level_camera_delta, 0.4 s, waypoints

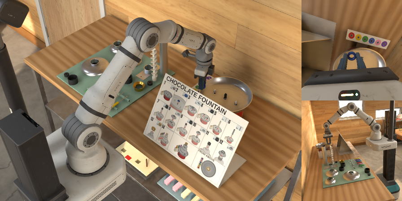R 192 1227 1403, 0 100 1, 40 -1 92, 26. Base. Camera 1384, -2 68 73, 100 3 0

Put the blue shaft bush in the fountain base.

R591507472500500499497
